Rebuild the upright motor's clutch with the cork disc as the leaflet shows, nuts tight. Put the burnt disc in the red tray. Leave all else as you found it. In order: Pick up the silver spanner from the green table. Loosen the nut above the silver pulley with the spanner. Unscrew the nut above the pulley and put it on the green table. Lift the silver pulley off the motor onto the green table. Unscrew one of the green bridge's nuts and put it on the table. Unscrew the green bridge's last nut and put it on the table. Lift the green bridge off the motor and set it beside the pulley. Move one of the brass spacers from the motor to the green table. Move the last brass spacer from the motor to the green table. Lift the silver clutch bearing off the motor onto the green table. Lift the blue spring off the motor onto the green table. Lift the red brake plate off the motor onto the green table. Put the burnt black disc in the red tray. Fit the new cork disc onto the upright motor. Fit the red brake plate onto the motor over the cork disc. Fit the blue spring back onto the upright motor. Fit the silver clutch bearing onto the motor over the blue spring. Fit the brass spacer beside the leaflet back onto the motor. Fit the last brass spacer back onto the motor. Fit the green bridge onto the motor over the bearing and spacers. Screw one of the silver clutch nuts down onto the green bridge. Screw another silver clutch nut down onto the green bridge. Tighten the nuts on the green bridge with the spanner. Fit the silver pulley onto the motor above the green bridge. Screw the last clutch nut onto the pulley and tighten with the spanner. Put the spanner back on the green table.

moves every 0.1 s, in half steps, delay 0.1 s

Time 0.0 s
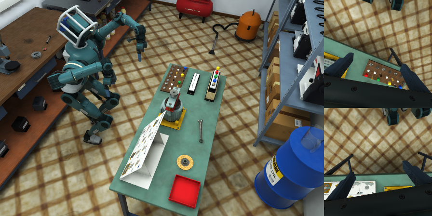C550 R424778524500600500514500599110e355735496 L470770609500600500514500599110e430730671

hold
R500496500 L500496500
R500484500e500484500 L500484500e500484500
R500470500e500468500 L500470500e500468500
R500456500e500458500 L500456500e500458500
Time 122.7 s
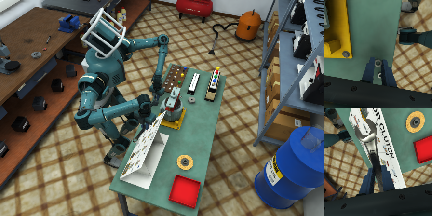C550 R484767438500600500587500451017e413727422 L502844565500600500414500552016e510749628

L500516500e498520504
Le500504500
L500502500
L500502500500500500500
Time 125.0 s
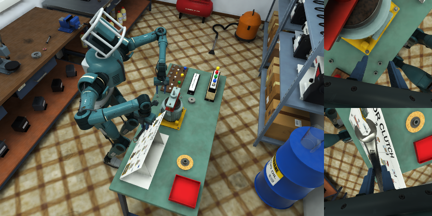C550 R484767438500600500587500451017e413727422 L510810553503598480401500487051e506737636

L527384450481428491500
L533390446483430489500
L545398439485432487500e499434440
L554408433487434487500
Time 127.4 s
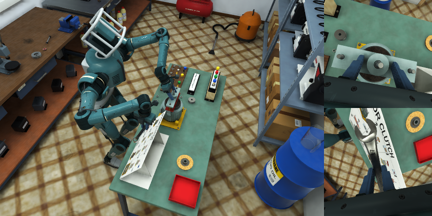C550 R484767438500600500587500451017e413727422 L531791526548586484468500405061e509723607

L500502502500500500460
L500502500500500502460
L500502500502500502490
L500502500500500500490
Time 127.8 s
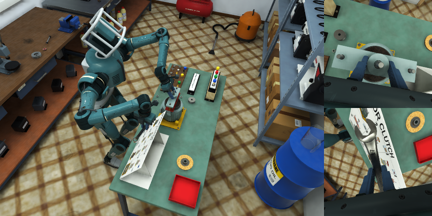C550 R484767438500600500587500451017e413727422 L531791526547586484468500405046e509723607

L500502500500500500490
hold
hold
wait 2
L500480500
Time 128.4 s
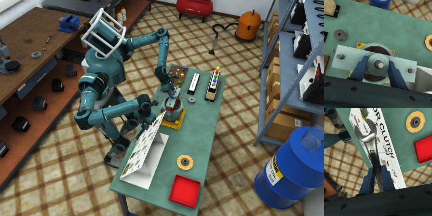C550 R484767438500600500587500451017e413727422 L531791526547587484468500405046e509723607

L500458500
L502432498
L500418500
L500416500
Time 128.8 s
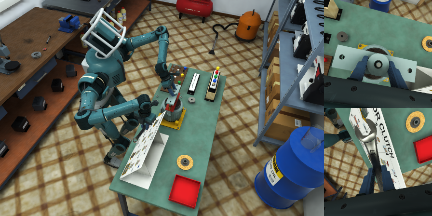C550 R484767438500600500587500451017e413727422 L531782526547587484468500405046e508720608

L508422500500502498500e482466509
L546440503500518500500e491488523
L589460509500534500500
L611506522498534500500
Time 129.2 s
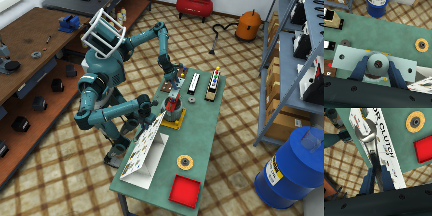C550 R484767438500600500587500451017e413728422 L538767526545587480459500409046e505715611

L614542530498528498500
L606570536500522498500
L596582539500516498500
L582596537500510498500
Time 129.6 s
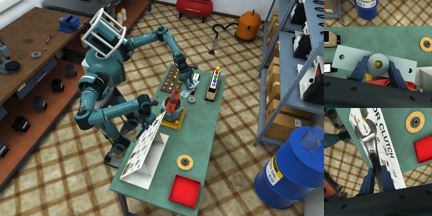C550 R484767438500600500587500451017e413728422 L561777533540587471442500418046e509726617

L572608536500508498500
L558618531500510500500e510562499
L545624526500510500500e510564491
L533626520500508498500e507568490
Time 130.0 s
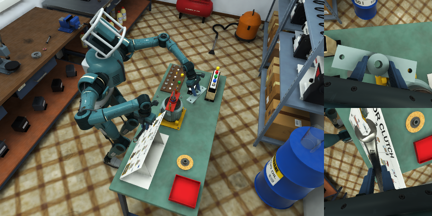C550 R484767438500600500587500451017e413728422 L576801540538587468437499423046e512740618

L527632519500508498500e503572486
L521628515500508498500
L515620511500506500500
L508596508500504500500
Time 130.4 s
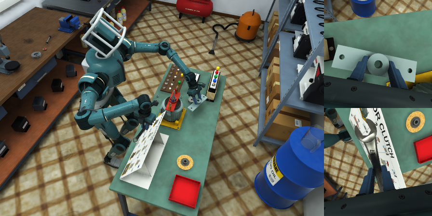C550 R484767438500600500587500451017e413727422 L583831544537587466432500426046e513759613

L504570506500504500500
L500544502
L498528498
L498514498
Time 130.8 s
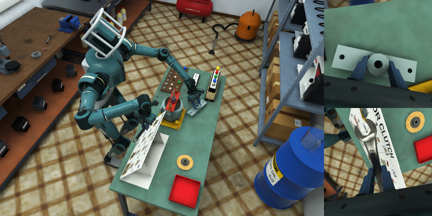C550 R484767438500600500587500451017e413727422 L584843545536587466431500428046e512766610

hold
hold
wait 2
L500498500500500498511
hold
